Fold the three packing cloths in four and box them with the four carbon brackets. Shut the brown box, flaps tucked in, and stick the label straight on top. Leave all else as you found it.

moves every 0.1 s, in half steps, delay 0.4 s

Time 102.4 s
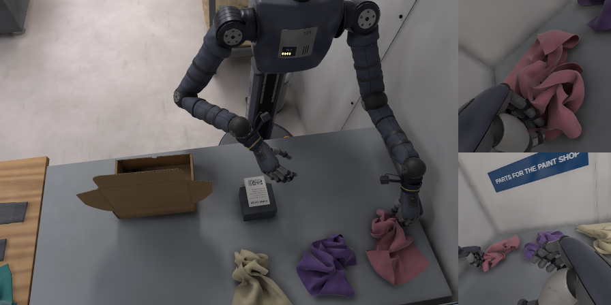C561 R559751378583556501508490401057t515510624i521583625m504583625r487583622l473586609e465756455 L663795348500600499486501599004t514464625i521447626m504444625r488445622l472442609e649752450

Lt501488496i499507498m500503498
L501508503t503474490i498512495m500505496l500501500
Lt505462483i497519491m501508495
Lt505461481i497521490m501509495
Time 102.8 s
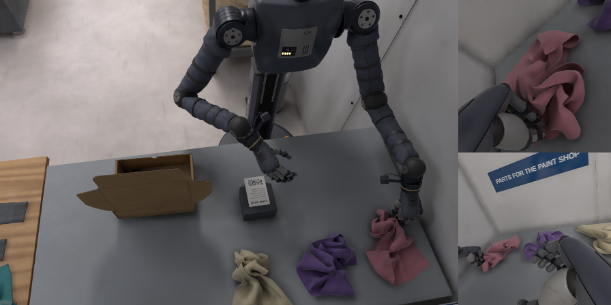C561 R559751378583556501508490401057t515510624i521583625m504583625r487583622l473586609e465756455 L663795348500600499486501599000t515463626i522449626m504448626r487452622l472449609e649752451

hold
hold
hold
hold
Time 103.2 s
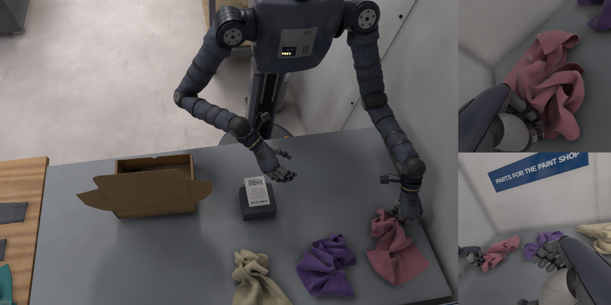C561 R559751378583556501508490401057t515510624i521583625m504583625r487583622l473586609e465756455 L663795348500600500486500599000t515462625i522449626m504449625r488453622l473451609e649752451

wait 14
L500498500500500500500
L499494502
L497486501498500499500
L496474503
L497464505496500500500
L497460505496500500500
L496460503
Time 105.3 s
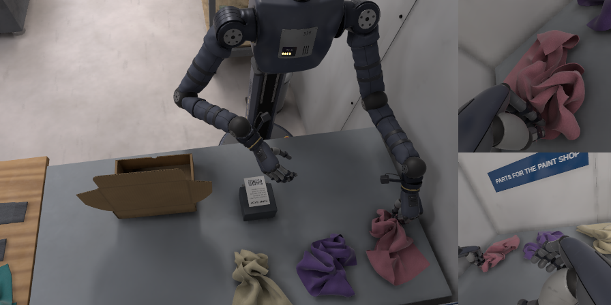C561 R560751378583556501508490401057t515510624i521583625m504583625r487583622l473586609e465756455 L663794348500600500486500599000t516460625i523449626m504450625r488453622l473451609e649753451

L497460501498500499500
L496460503496500498500
L496460505496500500500
L497460505496500500500
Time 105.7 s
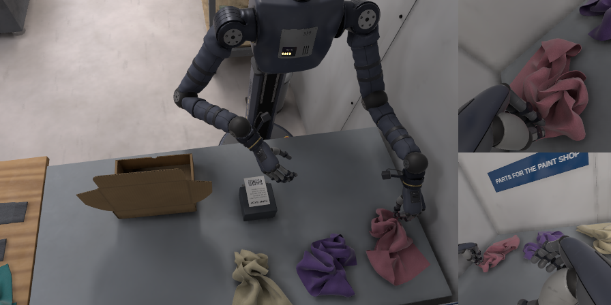C561 R560751378583556501508490401057t515510624i521583625m504583625r487583622l473586609e465756455 L663788349500600497486503599000t516460625i523449626m504450625r488453622l473451609e650753452

L498460504
L496464503498500499500
L497468501
L497476501498500499500
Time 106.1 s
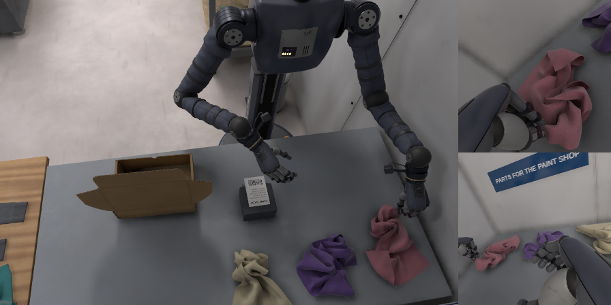C561 R560751377583556501508490401057t515510624i521583625m504583625r487583622l473586609e465756455 L662779349501600494486506599000t516460625i523449626m504450625r488453622l473451609e651753453

L499482502
L499492502
hold
hold
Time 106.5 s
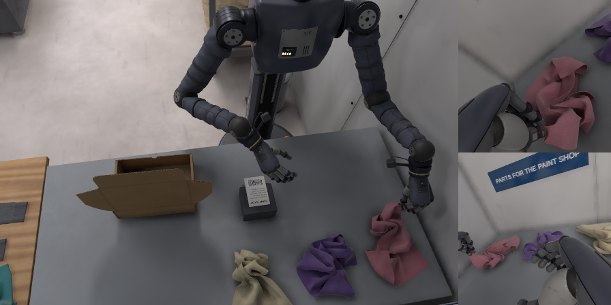C561 R560751378583556501508490401057t515510624i521583625m504583625r487583622l473586609e465756455 L661772350501600493486508599000t516460625i523449626m504450625r488453622l473451609e652752452

hold
hold
L498490499497500501500
L497478501496500500500
L496464500492500498500
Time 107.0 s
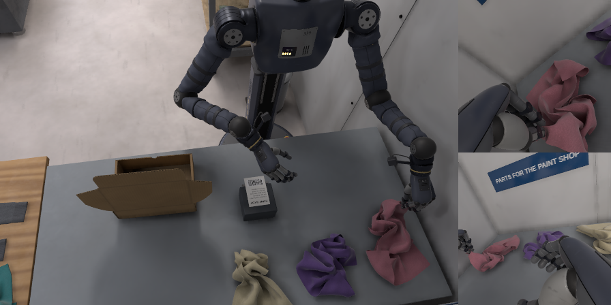C561 R560751378583556501508490401057t515510624i521583625m504583625r487583622l473586609e465756455 L661769350502600492486508599000t516460625i523449626m504450625r488453622l473451609e652752452

L496452500490500497500
L494442499489500499500
L493434501487500498500
L491432500487500498500
L492432498487500498500
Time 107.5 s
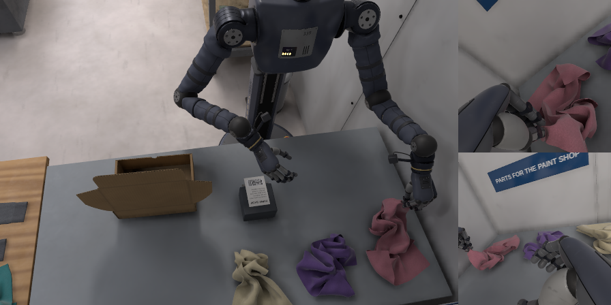C561 R560751378583556501508490401057t515510624i521583625m504583625r487583622l473586609e465756455 L661765350502599489486512598000t516460625i523449626m504450625r488453622l473451609e653752452

L492432498487500500500
L493432501485500499500
L491432500486500497500
L490432502486500497500
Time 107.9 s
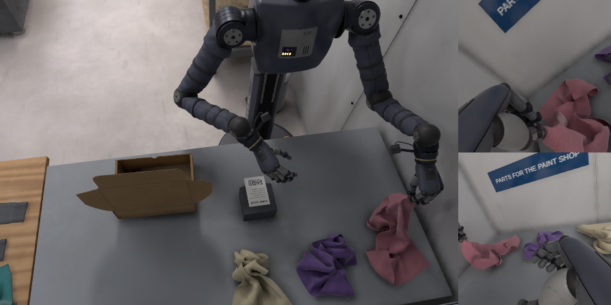C561 R560751378583556501508490401057t515510624i521583625m504583625r487583622l473586609e465756455 L659752349503598480487521597000t516460625i523449626m504451625r488453622l473451609e653750451

L488434503485502499500
L484434506485500499500
L480434510486500497500
L476436513486500497500
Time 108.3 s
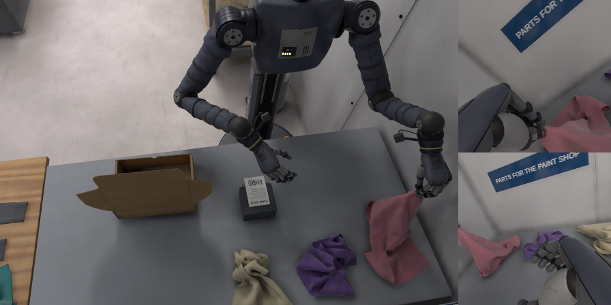C561 R560751378583556501508490401057t515510624i521583625m504583625r487583622l473586609e465756455 L657737349504595470487531594000t516460625i523449626m504451625r488453622l473451609e654748448

L475438515486500497500
L472440515487500498500
L469442518489500499500
L467444522489500499500
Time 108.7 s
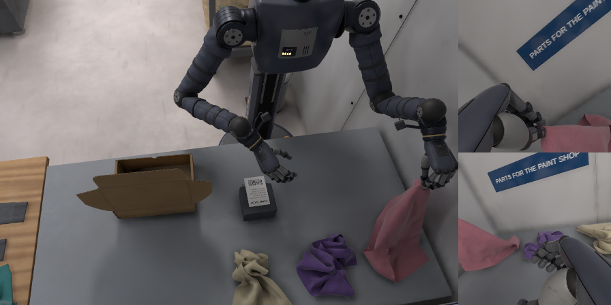C561 R560751378583556501508490401057t515510624i521583625m504583625r487583622l473586609e465756455 L654723350505591459488541590000t516460625i523449626m504451625r488453622l473451609e654747446

L464448524487500498500
L463448526487500498500
L462448528487500498500
L463450526487500498500
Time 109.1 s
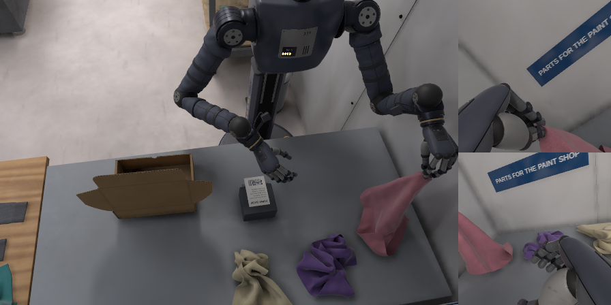C561 R560751378583556501508490401057t515510624i521583625m504583625r487583622l473586609e465756455 L648710353507587451488550586000t516460625i523448626m504451625r488453622l473451609e653745443

L464456523489502499500
L470460521492500498500
L477470515492500498500
L483478512
